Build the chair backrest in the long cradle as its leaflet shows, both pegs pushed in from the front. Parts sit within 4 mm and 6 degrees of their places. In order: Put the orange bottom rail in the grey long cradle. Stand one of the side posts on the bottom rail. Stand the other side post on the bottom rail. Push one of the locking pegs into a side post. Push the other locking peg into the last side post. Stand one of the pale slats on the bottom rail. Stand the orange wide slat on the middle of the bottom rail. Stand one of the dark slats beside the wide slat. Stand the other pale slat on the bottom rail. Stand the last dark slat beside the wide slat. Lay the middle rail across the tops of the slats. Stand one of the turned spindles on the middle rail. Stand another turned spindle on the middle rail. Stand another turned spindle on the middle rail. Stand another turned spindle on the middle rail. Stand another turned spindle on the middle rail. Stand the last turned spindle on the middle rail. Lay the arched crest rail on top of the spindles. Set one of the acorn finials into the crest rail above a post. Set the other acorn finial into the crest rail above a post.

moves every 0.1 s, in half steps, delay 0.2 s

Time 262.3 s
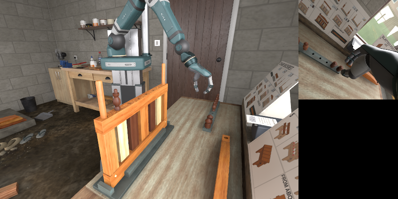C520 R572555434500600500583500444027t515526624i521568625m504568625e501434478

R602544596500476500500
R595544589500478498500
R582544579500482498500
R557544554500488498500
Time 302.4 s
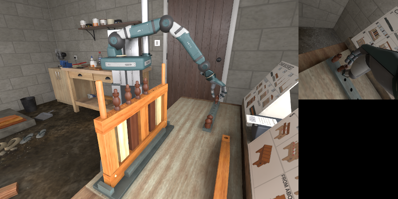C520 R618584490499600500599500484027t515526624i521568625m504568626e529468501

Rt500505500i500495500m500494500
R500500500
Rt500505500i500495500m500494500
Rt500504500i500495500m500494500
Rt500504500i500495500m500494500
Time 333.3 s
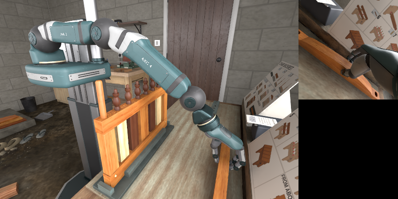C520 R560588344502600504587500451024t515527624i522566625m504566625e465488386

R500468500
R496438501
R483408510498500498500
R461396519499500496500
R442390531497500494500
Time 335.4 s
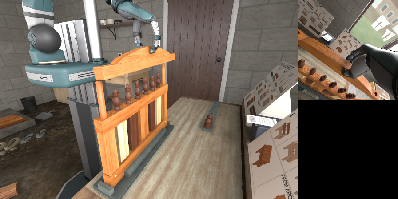C520 R496498375506600502587496451024t515527624i522565625m504566625e397404419

R498502502
hold
hold
R500506498
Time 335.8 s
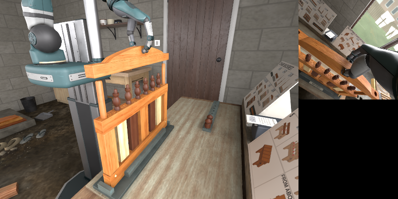C520 R494500376502600504587500451024t515527624i522566625m504566625e397404419

R502514498500498502500
R500516500
R500514500
R498512500
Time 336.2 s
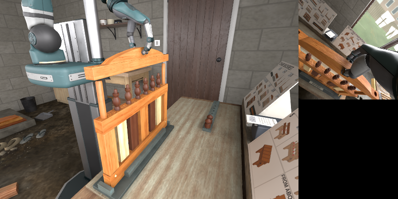C520 R494502376501600504587501451024t515527624i522566625m504566625e398404418

R498510500
R500506500
hold
hold
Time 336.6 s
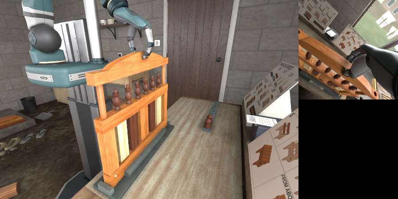C520 R494505376501600504587501451024t515527624i522566625m504566625e400405418

hold
R498514500
R498530502
R500532500
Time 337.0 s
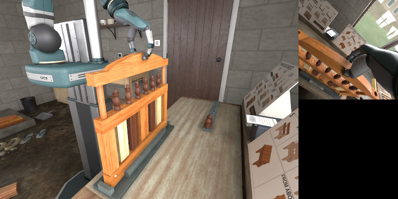C520 R494506376501600504587501451024t515527624i522566625m504566625e400405417

R500524500
R498518500
R498512502
R500506500
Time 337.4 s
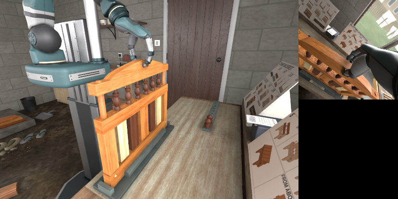C520 R494513376501600504587501451024t515527624i522566625m504566625e404406416

R500500500
hold
hold
R500502500
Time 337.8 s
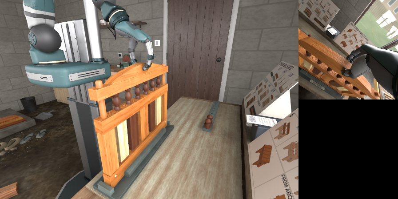C520 R494514376501600504587501451024t515527624i522566625m504566625e405406415

R500510500500502500500t500515496i499492498m501495499
Rt500505499i500497500m500498500
Rt500499500i500501500m500501500
R498500502500500500500t500497500i500503500m499503500
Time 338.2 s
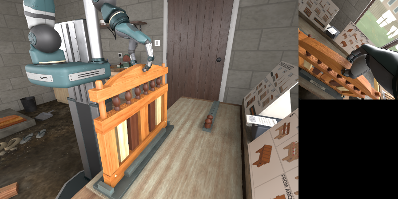C520 R494515376502600504587501451025t515527624i521566625m504566626e406406415

Rt500495500i500505500m500505500
Rt500493500i500508500m500508500
Rt500495500i500505500m500506499
Rm500503499
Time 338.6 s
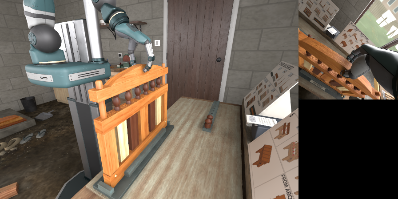C520 R494515376502600504587501451035t515522625i522571625m504571626e405406415

hold
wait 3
R500480500
R500460500
R500442498
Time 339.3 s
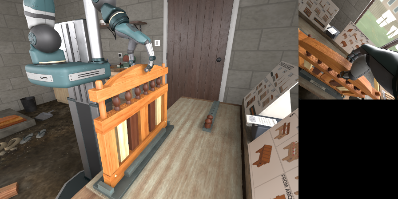C520 R494515376501600504587501451040t515519625i522574625m504574625e405406415

R501440496500502498500
R502466488501506496500
R504496484501508494500
R504508488501506494500
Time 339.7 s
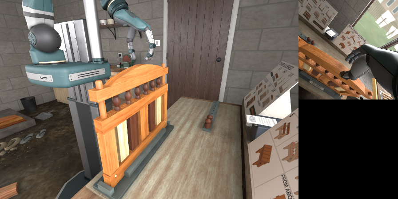C520 R494504376503600504586500450040t515519625i522574625m504574625e399405418

hold
hold
hold
hold
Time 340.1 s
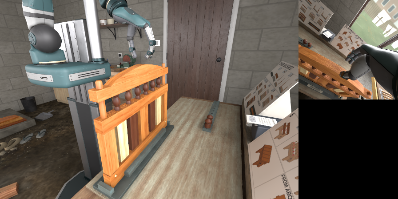C520 R495505374506600504585497447040t515519625i522574625m504574625e400405417

hold
R500500500
R502502498
hold
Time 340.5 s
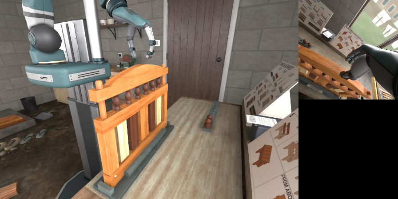C520 R495505374506600504585497447040t515519625i522574625m504574625e400405417

R500500500
hold
hold
B497500500
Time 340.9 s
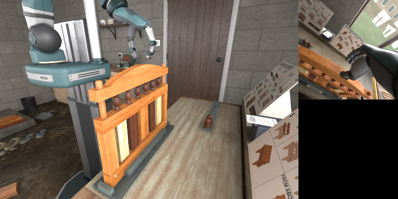C520 R495505373506600504585497447040t515519625i522574625m504574625e400405417

B490500500
B479500500
B467500500
B456500499
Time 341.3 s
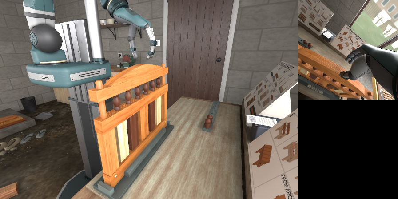C520 R497505377506600504585497447040t515519625i522574625m504574625e402405421

B448500499
B441500499
B436500499
B433500499
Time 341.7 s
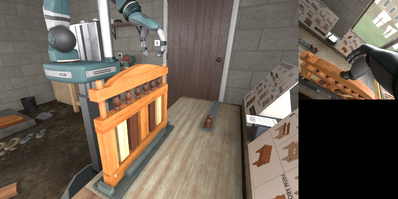C520 R507505395506600504585497447040t515519625i522574625m504574625e413405439

B433500499
B434500499
B437500499
B442500499
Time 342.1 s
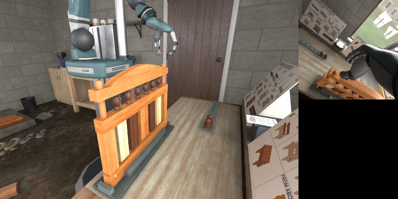C520 R522505420506600504584497447040t515519625i522574625m504574625e427405464

B450500499
B459500500
B469500500
B479500500
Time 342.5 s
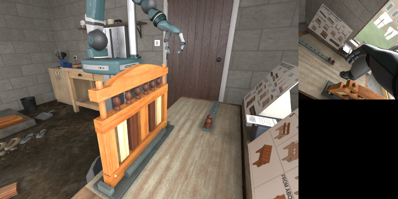C520 R533505439506600504584497446040t515519625i522574625m504574625e438405483

hold
hold
hold
hold
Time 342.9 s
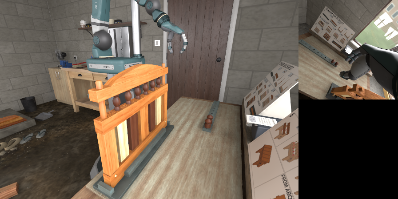C520 R535505443506600504584497446040t515519625i522574625m504574625e441405487

hold
hold
hold
R514526488
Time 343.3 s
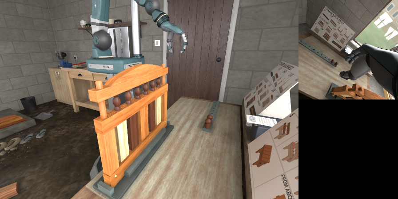C520 R536505443506600504584497446040t515519625i522574625m504574625e441405487

R531554476500500502500
R549584462498500502500
R561604451498498502500
R563614448498498502500
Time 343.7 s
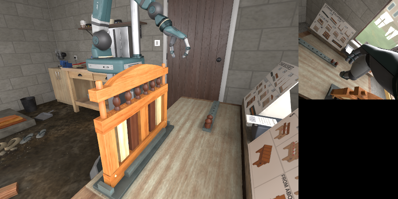C520 R542515439505600504584498446040t515519625i522574625m504574625e452408481

R565616448498498502500
R565616448498498502500
R566616446496498501500
R566614446
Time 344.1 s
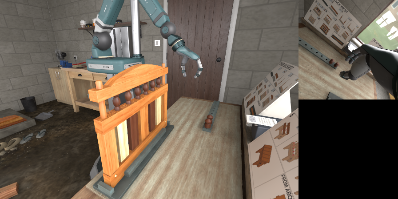C520 R555539428502600503585500448040t515519625i522574625m504574625e476422467

R563614448496498499500
R559610451498498502500
R550600458498498502500
R532578472
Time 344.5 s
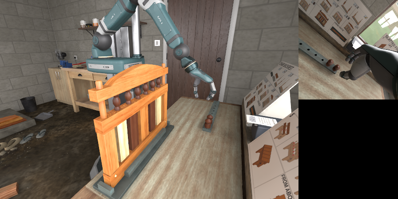C520 R569564417500600501586501449040t515519625i522574625m504574625e492444457

R516556486
R507530495
hold
hold
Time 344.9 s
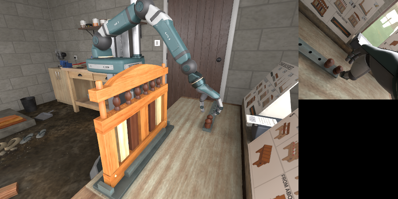C520 R573577413499600500586501449040t515519625i522574625m504574625e497457453

hold
hold
hold
R498498500
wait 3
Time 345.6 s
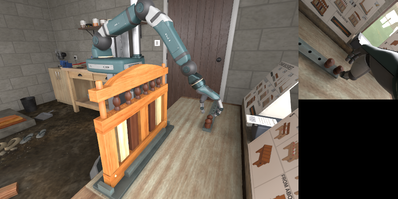C520 R573576413500600500586500449040t515519625i522574625m504574625e497457453

R500524500
R500546500
R500554500
R500546500
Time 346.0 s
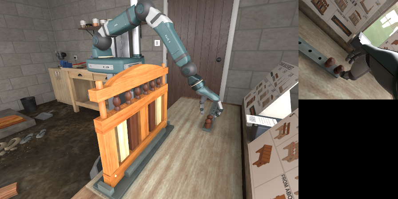C520 R573581413500600500586500449040t515519625i522574625m504574625e498460453

R500528500
R500510500
hold
Rt500507500i500495500m500495500
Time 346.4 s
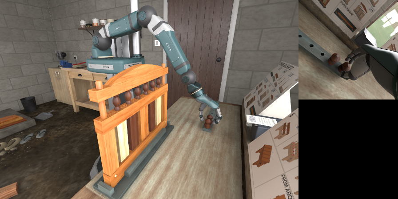C520 R574588413500600500586500449040t515519625i522574625m504574625e500466452

hold
Ri500495500
Rt500505500i500495500m500495500
Rt500505500i500495500m500495500
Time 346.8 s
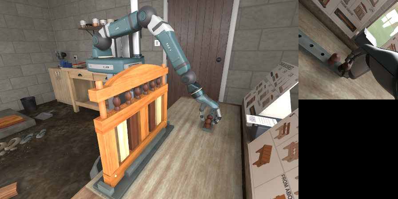C520 R574588413500600500586500449030t515525625i522569625m504570625e500466452

Rt500505500i500495500
Rt500502500i499499500m501500500
Rt501508498i499496499m500499500
Rt501514496i499492498m500497499
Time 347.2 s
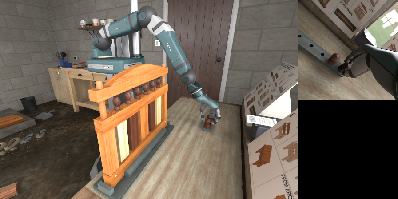C520 R574588413500600500586500449025t515527625i522566626m504567625e500466452

Rt502517495i500489497m500495498
hold
Rt501516495i499488496m501493497
hold
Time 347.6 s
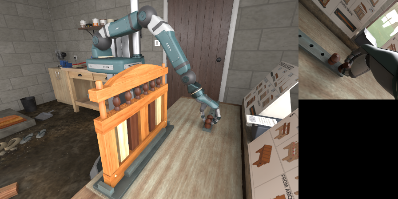C520 R574588413500600500586500449023t515529624i522566626m504567625e500466452

hold
R496468497
R489436491500502500500
R460418467498506500500
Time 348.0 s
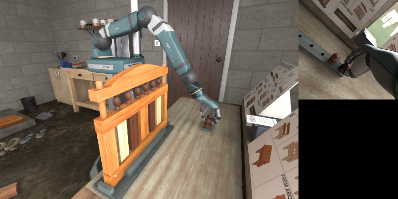C520 R573585413500600500586500449022t515529624i521565625m504567625e499464452

R429418440498512502500
R413418424499514504500
R412418420499514506500
R410418420499516506500
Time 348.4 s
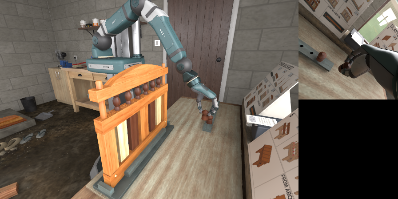C520 R561568402499600499582500443022t515529624i521565625m504567625e490448449

R408420419499516506500
R408420417499516506500
R408418417499516504500
R408418417499516504500
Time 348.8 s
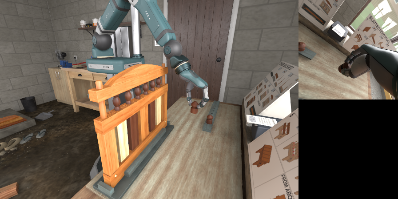C520 R543551385495600498575502434022t515529624i521565625m504567625e476436447

R406418417499516506500
R406418417499516506500
R408418417499516504500
R408420417499516504500
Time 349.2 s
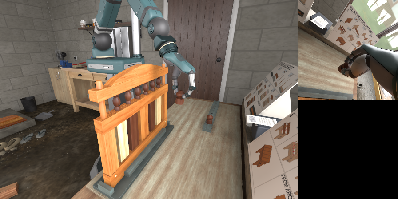C520 R524534369492600498566504425022t515529624i521565625m504567625e464427446

R408420417499516504500
R405420421499516504500
R399422424500520502500
R392426429498526498500
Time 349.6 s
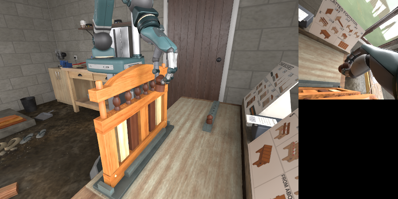C520 R505517352489599499557506418022t515529624i521565625m504567625e454424444

R385434437499532494500
R381448450497538490500
R388464463498538486500
R418496477497528490500
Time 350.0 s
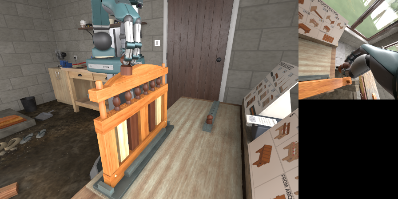C520 R482503339494600501537503407022t515529624i521565625m504567625e445421444

R453522486499516494500
R481524493
hold
hold
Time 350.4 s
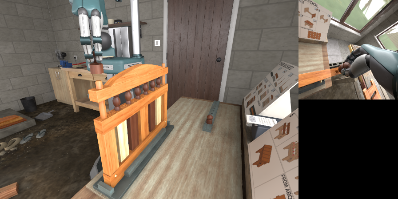C520 R471504335500600500523500403022t515529624i521565625m504567625e441421443

hold
hold
hold
R502510502498500500500
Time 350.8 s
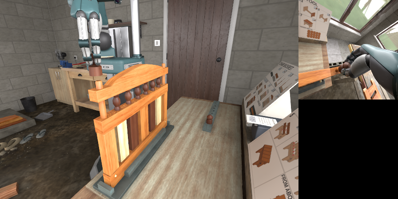C520 R471504335500600500523500403022t515529624i521565625m504567625e441421443

R503520504496498499500
R504524503
R502520500
R500512500
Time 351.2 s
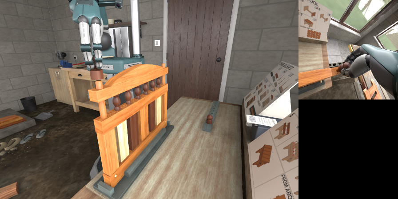C520 R471508336500600499524499403022t515529624i521565625m504567625e441421443

hold
hold
hold
R500512500498498502500
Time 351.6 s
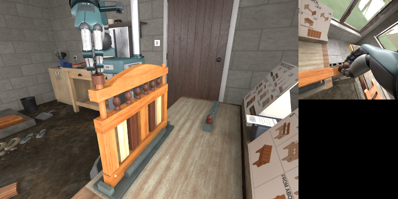C520 R471509336500600499524499403022t515529624i521565625m504567625e442422442

R500522500497496504500t501513497i500492498m500496499
R500518502500496502500t500504499i500497500m500498500
R500506500t500499500i500501500m500501500
Rt500497500i500503500m500503500
